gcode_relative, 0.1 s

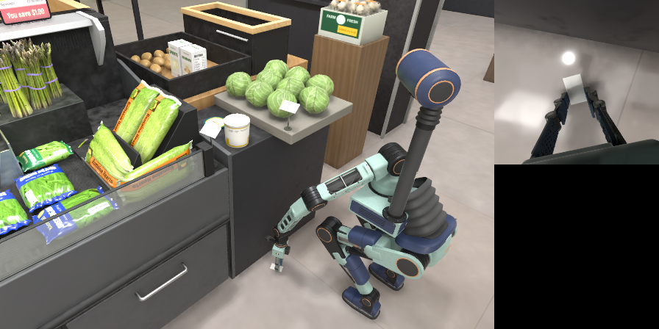R 366 265 22, 0 0 -100, 42 -91 0, 37. Camera -410 1216 1584, 60 -55 -58, -67 -74 0

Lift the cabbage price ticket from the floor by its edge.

G91 G1 X0.0 Y0.1 Z0.5 A0.0 B0.0 C0.0 S36.4
